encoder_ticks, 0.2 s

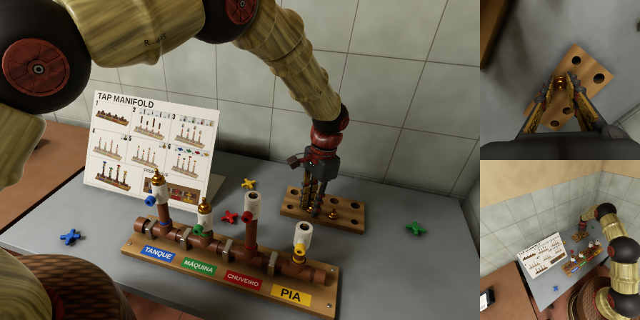R joints 53 44 26 65 0 45 19, 459 -560 41, 0 1 -100, 95 31 0, 27. Torso joints 263. Base. Camera -177 -322 638, 82 -4 -57, -4 -100 2
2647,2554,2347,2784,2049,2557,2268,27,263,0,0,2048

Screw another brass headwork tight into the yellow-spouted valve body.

2648,2529,2346,2798,2049,2566,2252,1,263,0,0,2048
